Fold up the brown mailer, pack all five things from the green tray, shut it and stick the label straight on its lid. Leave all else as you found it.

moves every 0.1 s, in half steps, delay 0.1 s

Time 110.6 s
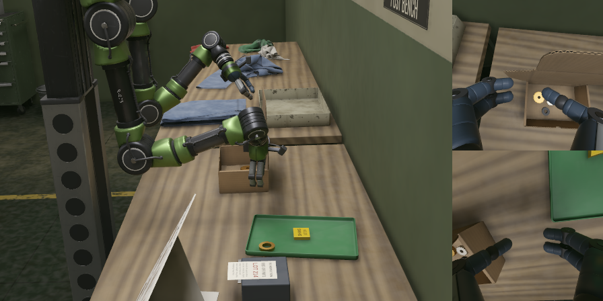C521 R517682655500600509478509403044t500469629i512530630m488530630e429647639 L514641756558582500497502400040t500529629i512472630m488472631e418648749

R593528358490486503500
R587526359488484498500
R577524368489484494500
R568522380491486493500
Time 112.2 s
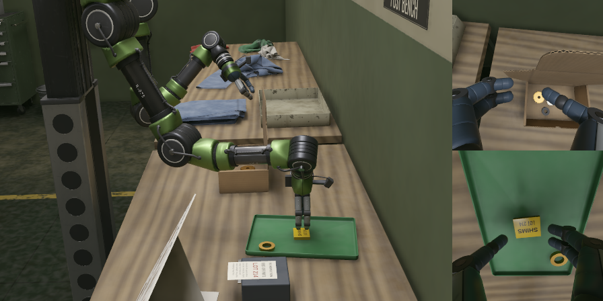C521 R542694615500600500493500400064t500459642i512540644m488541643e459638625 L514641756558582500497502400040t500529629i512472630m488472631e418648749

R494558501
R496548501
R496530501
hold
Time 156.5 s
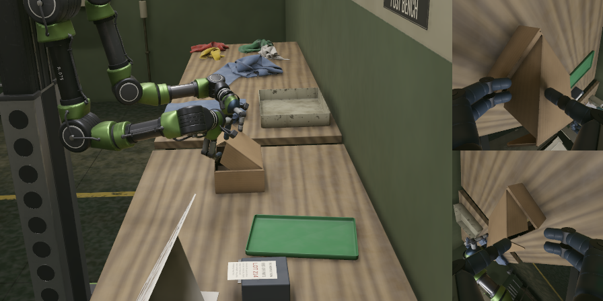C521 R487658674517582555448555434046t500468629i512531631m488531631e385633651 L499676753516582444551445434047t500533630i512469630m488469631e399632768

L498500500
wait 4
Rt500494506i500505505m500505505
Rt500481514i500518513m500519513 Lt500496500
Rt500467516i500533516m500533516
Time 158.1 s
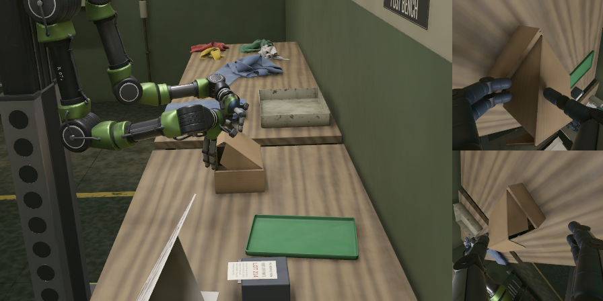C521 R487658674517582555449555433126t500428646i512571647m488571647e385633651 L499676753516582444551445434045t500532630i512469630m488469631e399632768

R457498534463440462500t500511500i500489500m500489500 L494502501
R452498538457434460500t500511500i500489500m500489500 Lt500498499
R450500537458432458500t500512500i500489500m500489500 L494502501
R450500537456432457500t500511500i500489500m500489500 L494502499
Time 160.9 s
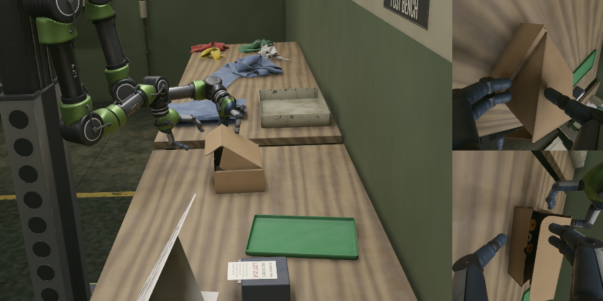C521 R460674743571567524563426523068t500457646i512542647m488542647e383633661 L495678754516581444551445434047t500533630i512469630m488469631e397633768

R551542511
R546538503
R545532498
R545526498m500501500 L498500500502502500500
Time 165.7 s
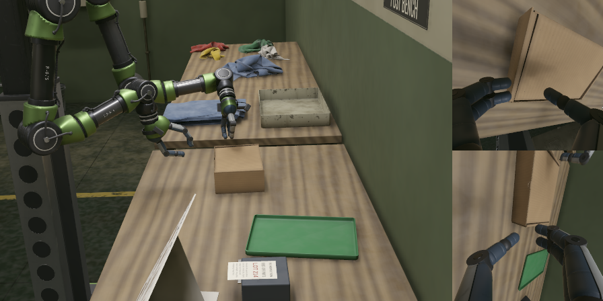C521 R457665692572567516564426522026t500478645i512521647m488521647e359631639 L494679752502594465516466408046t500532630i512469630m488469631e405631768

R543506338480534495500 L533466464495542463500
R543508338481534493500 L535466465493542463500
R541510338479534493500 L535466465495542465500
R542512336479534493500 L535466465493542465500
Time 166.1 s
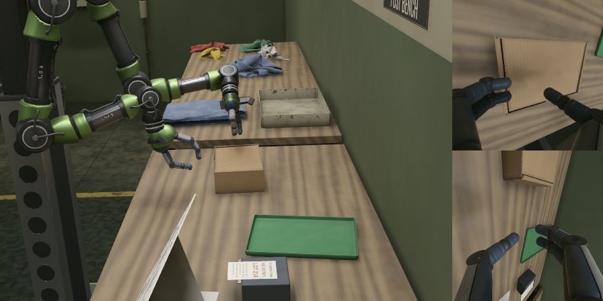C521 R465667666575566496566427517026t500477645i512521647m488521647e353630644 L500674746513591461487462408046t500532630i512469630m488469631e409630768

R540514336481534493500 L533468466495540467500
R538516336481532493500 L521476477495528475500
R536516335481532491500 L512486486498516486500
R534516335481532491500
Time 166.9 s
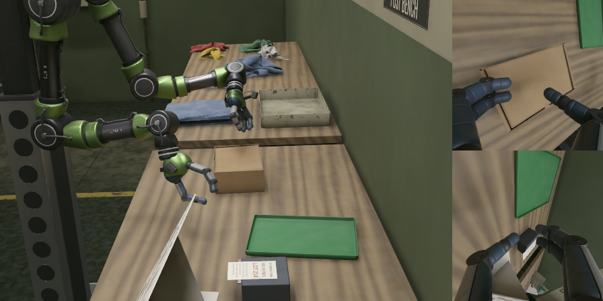C521 R477671612572556459564424508026t500477645i512521647m488521647e363632656 L505669741520587455461465415046t500532630i512469630m488469631e416628768

R530506333487528494500
R528504332489528494500
R526502334489526494500
R525500338491526495500
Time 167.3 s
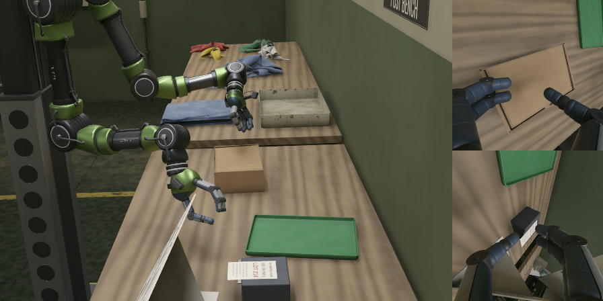C521 R483673585566551445563422504026t500477645i512521647m488521647e377634654 L505669741520587455461465415046t500532630i512469630m488469631e416628768

R523500352492524497500
R516498391494518497500
R509498435
R502496472
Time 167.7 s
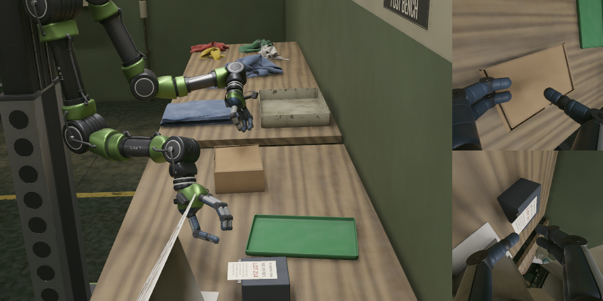C521 R486673562560547436561421499026t500477645i512521647m488521647e390633646 L506669741520587455461465415046t500532630i512469630m488469631e416628768

hold
R498496498
hold
hold
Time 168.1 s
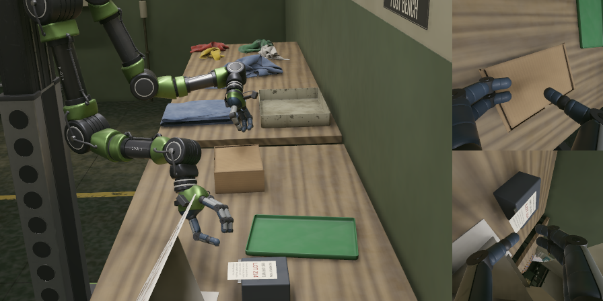C521 R486673560559547435561421499026t500477645i512521647m488521647e392632644 L505669741520587455461465415046t500532630i512469630m488469631e416628768

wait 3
R500498502
hold
R500498502
hold
hold
R499516482
R497534463500502500500
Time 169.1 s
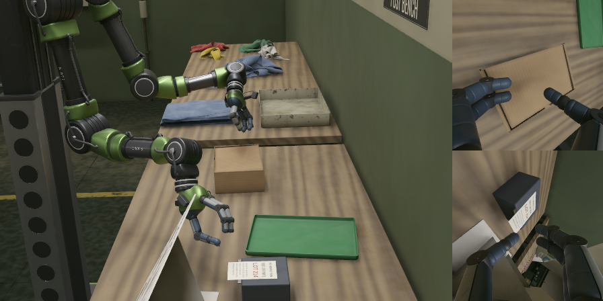C521 R487673560559547435561421499026t500477645i512521647m488521647e392632644 L505669741520587455461465415046t500532630i512469630m488469631e416628768

R498550445
R498554441
R501554439
R504550446
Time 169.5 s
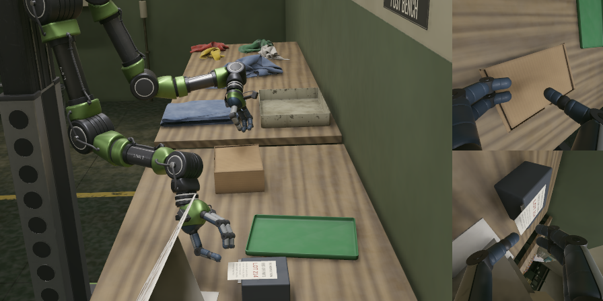C521 R487680552559547434561421498026t500477645i512521647m488521647e395631640 L505669741520587455461465415046t500532630i512469630m488469631e416628768

R516536460
R529520478
R538506491
R539498497
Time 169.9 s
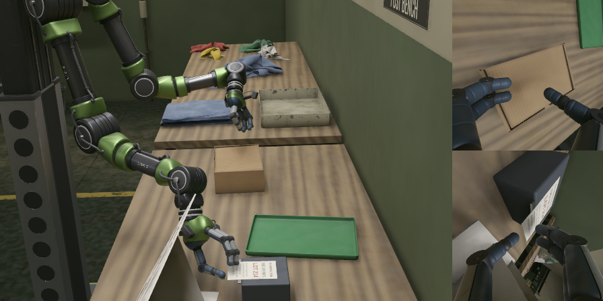C521 R490686545559547434561421499026t500477645i512521647m488521647e401629635 L505669741520587455461465415046t500532630i512469630m488469631e416628768

R528498500
R518498501
R506498501
hold
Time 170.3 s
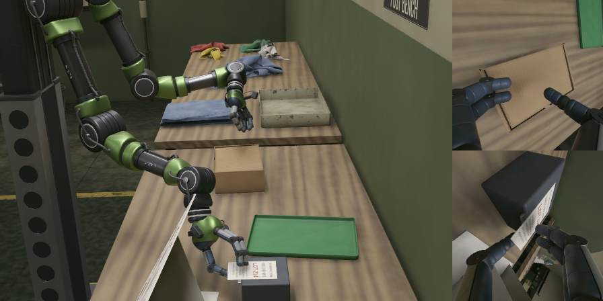C521 R495687545559547434561421498026t500477645i512521647m488521647e405627632 L505669741520587455461465415046t500532630i512469630m488469631e416628768

hold
R496496501t500504500i500495500m500496500
Rt500505500m500495500
R494496501t500505500i500495500m500495500 L498498502
R494496501t500505500i500494500m500495500
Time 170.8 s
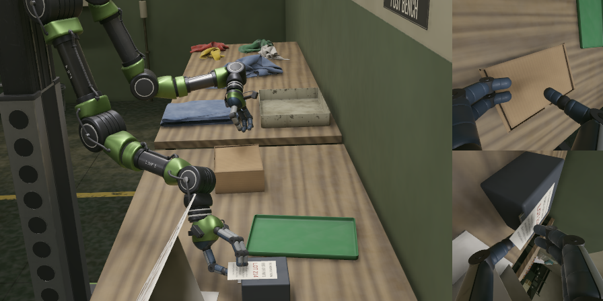C521 R495686545559547434561421498019t500481645i512517647m488518647e405627632 L505669741520587455461465415046t500532630i512469630m488469631e416628768

R492494501t500505500i500495500m500495500
R492494501t500505500i500494500m500495500
R492494501t500505500i500494500m500495500
Rt500505500i500494500m500495500
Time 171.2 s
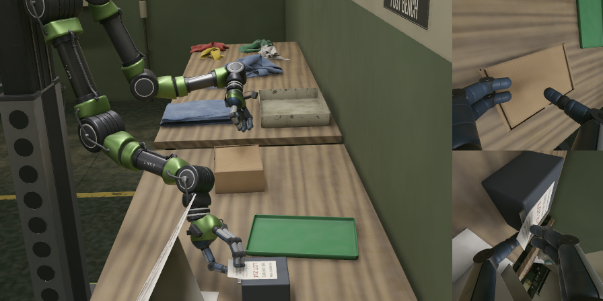C521 R494686545559547434561421498007t500487645i512511647m488512647e404627633 L505669741520587455461465415046t500532630i512469630m488469631e416628768

R496496501t500505500i500494500m500495500
Rt500505500i500499499m500495500
Rt500503499i500496498m500498499
Rt500508496i500491496m500495497
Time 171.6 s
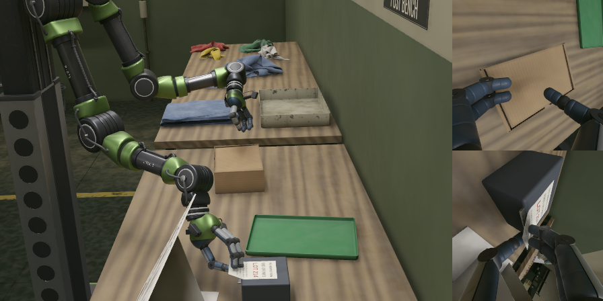C521 R493685545559547434561421498000t500491646i512510648m488507647e404628633 L505669741520587455461465415046t500532630i512469630m488469631e416628768

Rt500513493i500486494m500491495
Rt500514492i500485493m500490495
R497492504i500484493m500489495
R497480504
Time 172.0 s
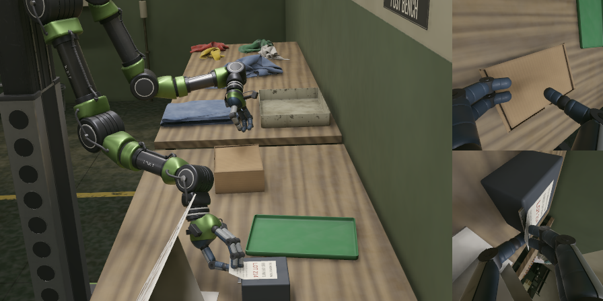C521 R494685545559547434561421498000t500493644i512508647m488506646e404628633 L505669741520587455461465415046t500532630i512469630m488469631e416628768

R497468504i500485494
R499456504i500486494
R502446502t500510495i500489495m500491496
R508438501t500507497i500492496m500493497
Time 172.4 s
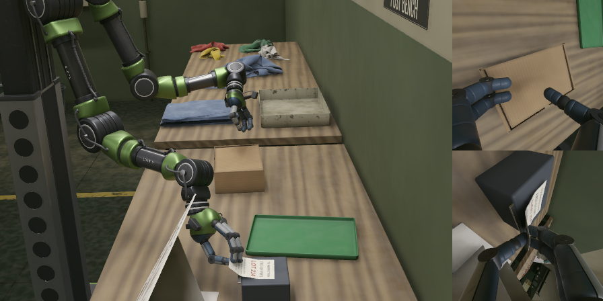C521 R494681545559547434561421498000t500494644i512506647m488506646e403628634 L505668741520587455461465415046t500532630i512469630m488469631e416628768

R508428499
R508418499
R504408501
R500402502
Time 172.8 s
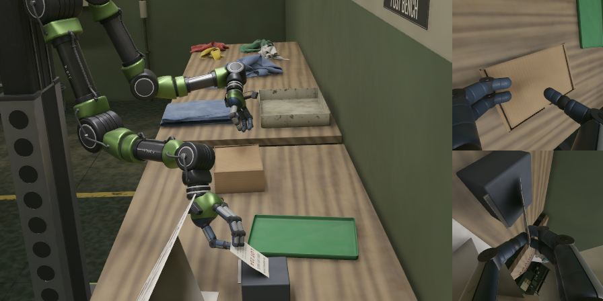C521 R495669545559547434561421498000t500493644i512506647m488506646e404628634 L505669741520587455461465415046t500532630i512469630m488469631e416628768

R498414502
R498440502t500508496i500491496m500492496
R498468500t500508497m500492497
R500486500
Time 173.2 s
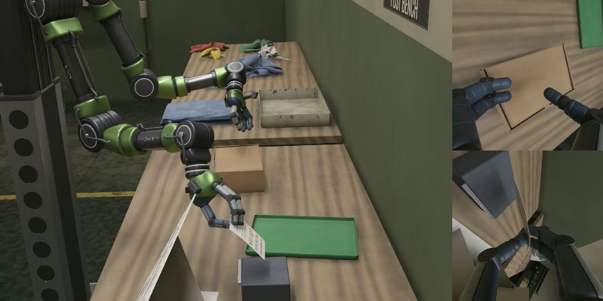C521 R495657545559547434561421498000t500493644i512506646m488506646e404628633 L505668741520587455461465415046t500532630i512469630m488469631e416628768

hold
hold
hold
L469514522494492499500
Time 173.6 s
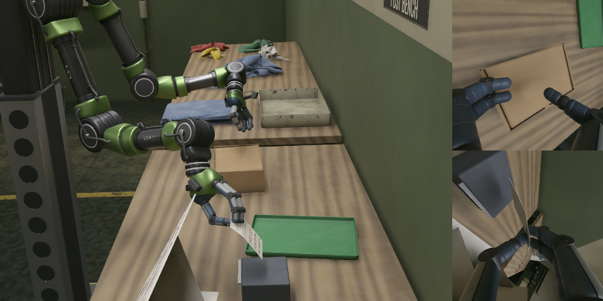C521 R495656545559547434561421498000t500493644i512506646m488506646e405627633 L505669741520587455461465415046t500532630i512469630m488469631e416628768

L439528544490484499500
L414542563484476498500
L406544565484474498500
L406550561482476499500
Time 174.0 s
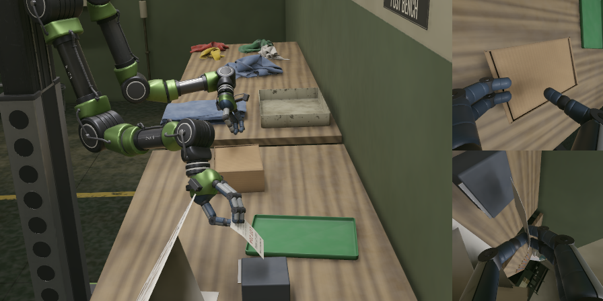C521 R496656545559547434561421498000t500493644i512506646m488506646e405628633 L497673748525584452468460414046t500532630i512469630m488469631e407631768

L414556552482480499500
L429568532480490501500
L444574508482498501500
L462562486486502500500
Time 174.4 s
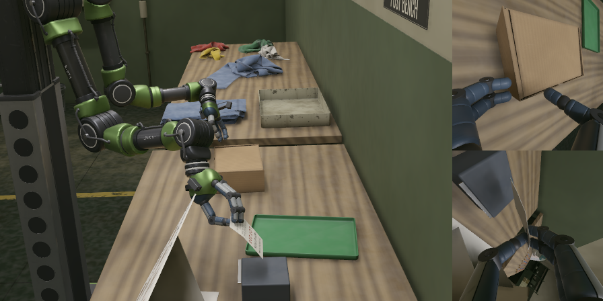C521 R495656545559547434561421498000t500493644i512506646m488506646e405627633 L483682755530579446477451416046t500532630i512469630m488469631e393633767

L472540472492502501500
L473518462
L470506453
L467500451
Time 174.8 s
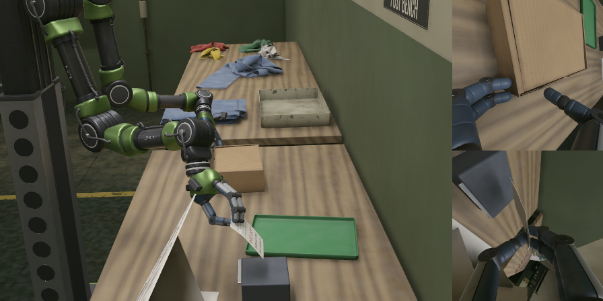C521 R496656545559547434561421498000t500493644i512506646m488506646e405627633 L479689750529576442476447419046t500532630i512468630m488469631e390633766

L465500449
L465500449
L465500447i500501501
L468500443i500502501
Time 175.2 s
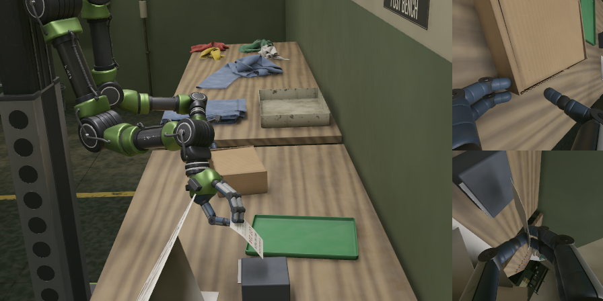C521 R495656545559547434561421498000t500493644i512506646m488506646e405627633 L473689742529576442476447419046t500532630i512468630m488469631e383634763

L469498437
L469498435i500502500
L471498435
L474498440
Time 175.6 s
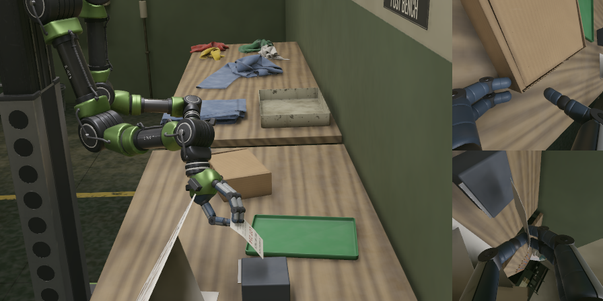C521 R495656545559547434561421498000t500493644i512506646m488506646e405627633 L468689732529576442476447418046t500532630i512468631m488469631e376633761

Rt500507497m500491495 L480500443i500502499
L484500445
L487498448i500502499
L487498448
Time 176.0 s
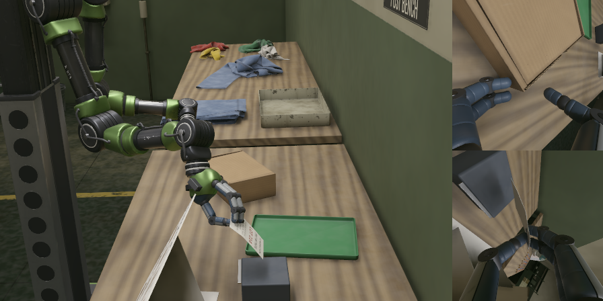C521 R495656545559547434561421498000t500493644i512506647m488506646e405627633 L465689722529576442476447418046t500532630i512469631m488469631e371633762

L488498454
L487494480
L488488512500500498500
L495470538506498499500
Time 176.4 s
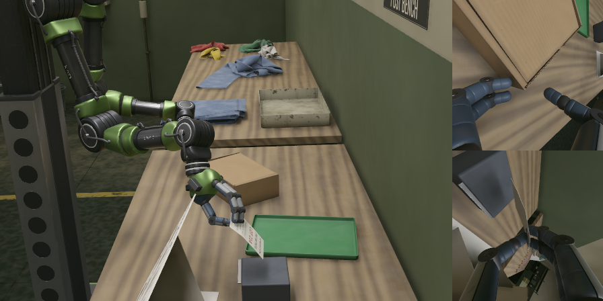C521 R495656545559547434561421498000t500493644i512506647m488506645e405627633 L464689716529576442476447419046t500532630i512470630m488469631e369632763

L506452545514494498500i500499500
L514436542520492499500
L519430535522490499500
L517446525518492501500
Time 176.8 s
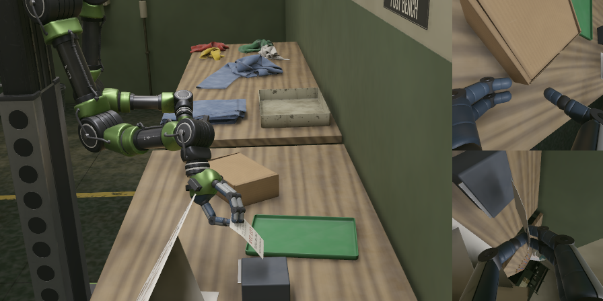C521 R495656545559547434561421498000t500493644i512506647m488506645e405627633 L465681723531580449478454414046t500532630i512469630m488469631e366632762

L510466516
hold
hold
L500496502500500498500
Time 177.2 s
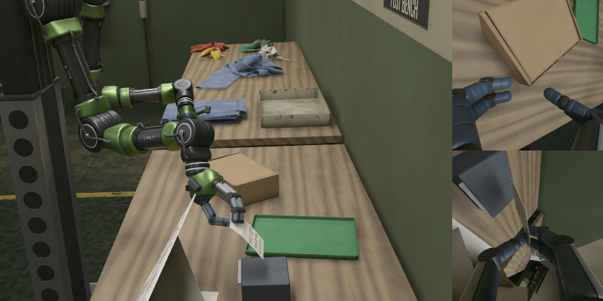C521 R495656545559547434561421498000t500493644i512506647m488506645e405627633 L467676725532583455481459411046t500532630i512469630m488469631e366632762

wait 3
L498500502
hold
L497502504
hold
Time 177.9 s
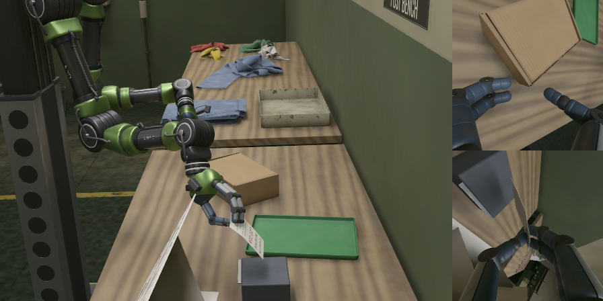C521 R495656545559547434561421498000t500493644i512506647m488506645e405627633 L467676725533583455481459411046t500532630i512469630m488469631e366632762

hold
hold
R499498552498496500500 L510496503500500502500
R501500603498490500500 L519494507499500506500
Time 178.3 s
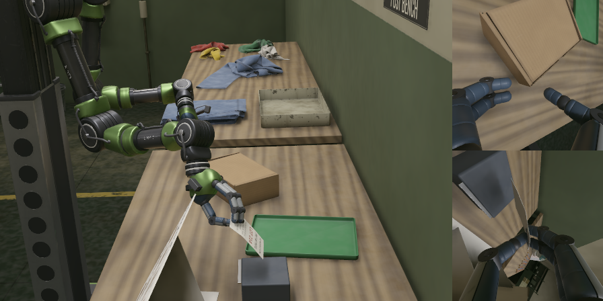C521 R495656545559547434561421498000t500493644i512506647m488506645e405627633 L467676726533583455481459411046t500532630i512469630m488469631e366632762

R503502646498484500500 L527492508499502508500
R504500658498484500500i500490495m500491496 L529494510499502508500
R503500662496482499500t500509496i500489494m500490495 L529494508499502508500
R503502662496482499500t500510496i500487494m500489495 L531494508497502508500
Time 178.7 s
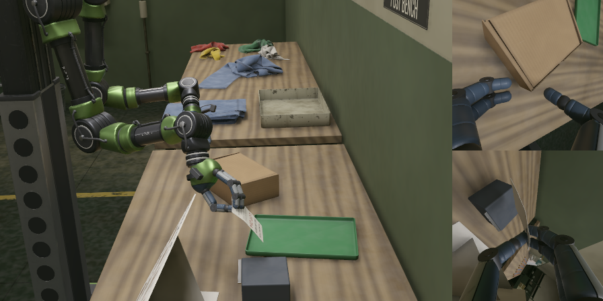C521 R496656567564546438561421504000t500493644i512506646m488506646e398631642 L471675727529584454482458411046t500532630i512469630m488469631e371633763

R503502660498482498500t500511495m500488494 L531494507497502508500
R504502658498482498500 L531494507499500508500
R503502660498482498500 L529492506499500508500
R503502660498482500500 L529492506499500508500
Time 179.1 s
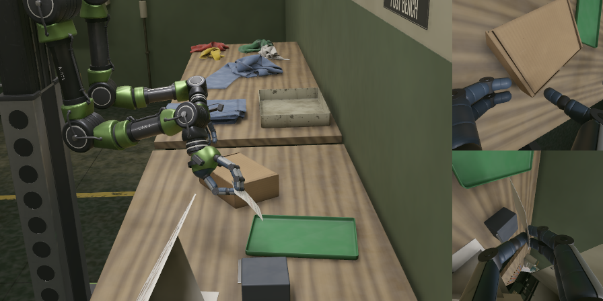C521 R497657594570545444560421511000t500493644i512506646m488506645e388633650 L476675728525585453483456412046t500532630i512469630m488469631e378633763

R503502660498482500500 L529492508499502508500
R503502660498482500500 L531494508499502506500
R503504660498482500500 L531494507499502506500
R503502660498482498500 L531494507497502508500
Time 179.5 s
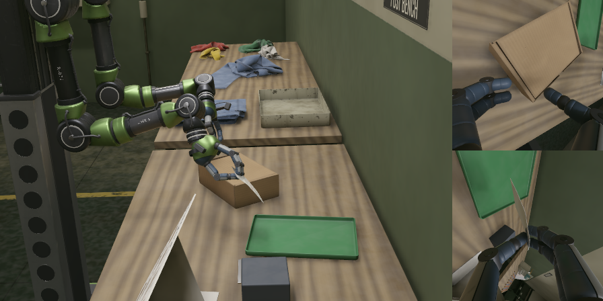C521 R498657620575544450559421518000t500493644i512506646m488506645e382634653 L481674729521585452484455412046t500532630i512469630m488469631e386634763

R503502660498482498500 L531492507497502508500
R503502660498482498500 L529492506499502508500
R505502660498482500500 L529494506499500508500
R505504660498482500500 L529494506499500508500
